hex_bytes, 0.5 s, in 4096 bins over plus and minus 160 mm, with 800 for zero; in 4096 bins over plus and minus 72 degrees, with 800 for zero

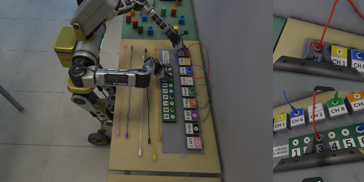R 226 1154 821, 67 75 -2, -3 0 -100, 23. L 369 1151 1068, 67 75 -2, -3 0 -100, 23. Base. Camera 1205, 0 85 53, 100 0 0

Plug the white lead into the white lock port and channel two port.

8F79804ED7F076370BCB98A18314B681975C8EFCB9800800800
